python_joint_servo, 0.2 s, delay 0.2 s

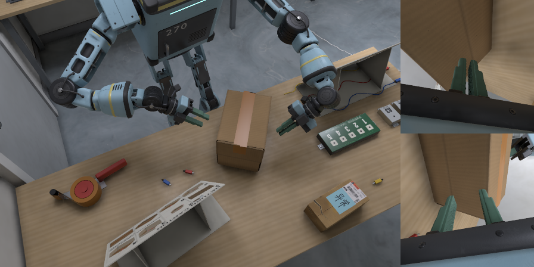R joints 65 62 -67 129 48 -32 101, 454 -135 942, 51 67 -54, 22 50 84, 39. L joints 94 17 -84 33 135 -77 -53, 628 107 903, -13 -78 -61, 78 30 -55, 6. Torso joints 456. Base. Camera 1064 -429 1958, -47 22 -85, 49 87 -5
right.servo_j([1.141, 1.086, -1.163, 2.243, 0.843, -0.563, 1.762])
right.gripper.move(0.039)
left.servo_j([1.638, 0.303, -1.474, 0.574, 2.355, -1.350, -0.918])
left.gripper.move(0.006)
torso.move(0.456)
base.move(0.000, 0.000, 0.000)

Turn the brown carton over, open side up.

right.servo_j([0.896, 0.934, -1.061, 2.246, 0.481, -0.635, 2.078])
left.gripper.move(0.008)
